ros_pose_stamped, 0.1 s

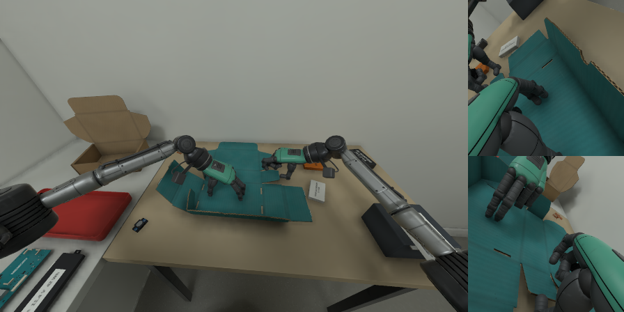R 596 -75 29, 7 34 -94, 19 92 35, 29, tips 15 16 107, 16 77 107, 6 44 74, -10 40 66, -21 39 60. L 494 89 16, 1 -2 -100, 0 100 -2, 89, tips 15 6 124, 24 -100 125, 7 -96 125, -10 -40 66, -21 -39 60. Base. Head 7 29. Camera 169 10 453, 77 11 -63, 12 -99 -2
right_pose: {position: {x: 0.5958, y: -0.0751, z: 0.0289}, orientation: {x: 0.098, y: 0.979, z: 0.178, w: 0.017}}
right_gripper: {position: 0.0294}
right_thumb: {thumb_x: 0.0152, thumb_y: 0.0160, thumb_z: 0.1069}
right_index: {index_x: 0.0161, index_y: 0.0767, index_z: 0.1073}
right_middle: {middle_x: 0.0064, middle_y: 0.0440, middle_z: 0.0744}
right_ring: {ring_x: -0.0099, ring_y: 0.0402, ring_z: 0.0662}
right_little: {little_x: -0.0214, little_y: 0.0390, little_z: 0.0600}
left_pose: {position: {x: 0.4938, y: 0.0888, z: 0.0165}, orientation: {x: 0.001, y: 1.000, z: -0.009, w: 0.007}}
left_gripper: {position: 0.0885}
left_thumb: {thumb_x: 0.0153, thumb_y: 0.0057, thumb_z: 0.1245}
left_index: {index_x: 0.0237, index_y: -0.0997, index_z: 0.1252}
left_middle: {middle_x: 0.0066, middle_y: -0.0959, middle_z: 0.1254}
left_ring: {ring_x: -0.0098, ring_y: -0.0403, ring_z: 0.0660}
left_little: {little_x: -0.0214, little_y: -0.0389, little_z: 0.0597}
base: {forward: 0.0000, left: 0.0000, turn_left: 0.000}
head: {pan: 0.122, tilt: 0.497}

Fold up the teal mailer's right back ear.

right_pose: {position: {x: 0.5951, y: -0.0680, z: 0.0306}, orientation: {x: 0.098, y: 0.978, z: 0.182, w: 0.016}}
right_gripper: {position: 0.0257}
right_thumb: {thumb_x: 0.0172, thumb_y: 0.0202, thumb_z: 0.1052}
right_index: {index_x: 0.0159, index_y: 0.0766, index_z: 0.1070}
right_middle: {middle_x: 0.0064, middle_y: 0.0440, middle_z: 0.0745}
right_ring: {ring_x: -0.0100, ring_y: 0.0402, ring_z: 0.0663}
right_little: {little_x: -0.0211, little_y: 0.0391, little_z: 0.0600}
left_pose: {position: {x: 0.4936, y: 0.0901, z: 0.0043}, orientation: {x: 0.000, y: 1.000, z: 0.008, w: -0.001}}
left_gripper: {position: 0.0915}
left_thumb: {thumb_x: 0.0150, thumb_y: 0.0041, thumb_z: 0.1244}
left_index: {index_x: 0.0236, index_y: -0.0989, index_z: 0.1249}
left_middle: {middle_x: 0.0046, middle_y: -0.1069, middle_z: 0.1264}
left_ring: {ring_x: -0.0099, ring_y: -0.0405, ring_z: 0.0667}
left_little: {little_x: -0.0207, little_y: -0.0390, little_z: 0.0601}
base: {forward: 0.0000, left: 0.0000, turn_left: -0.001}
